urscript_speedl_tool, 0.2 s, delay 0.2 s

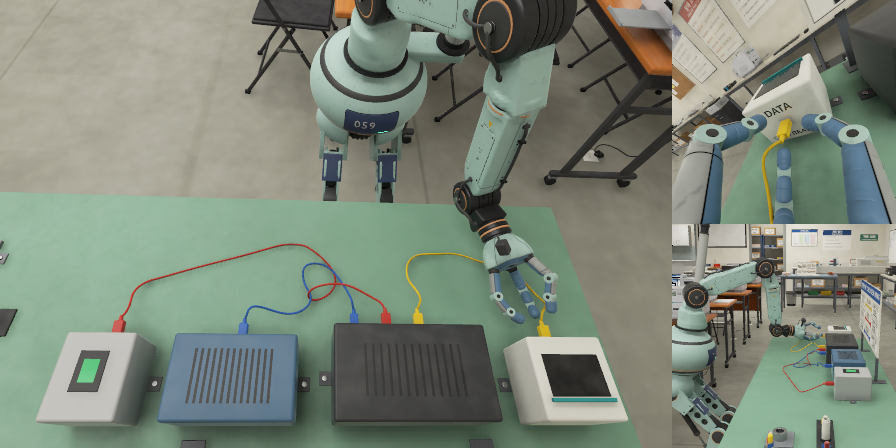R 405 646 223, 30 14 -94, -46 89 -1, 46, tips 0 -31 147, 27 16 147, -26 15 147. Base. Camera 713, 5 85 53, 100 -6 0

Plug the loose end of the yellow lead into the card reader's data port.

speedl(in_tool([0.036, -0.075, -0.154, -0.44, -0.20, -0.10]), a=5)
rq_move(169)
set_thumb([0.000, -0.012, 0.000])
set_index([0.008, 0.004, 0.001])
set_middle([-0.012, 0.008, 0.000])
set_base([0.000, 0.000, 0.00])
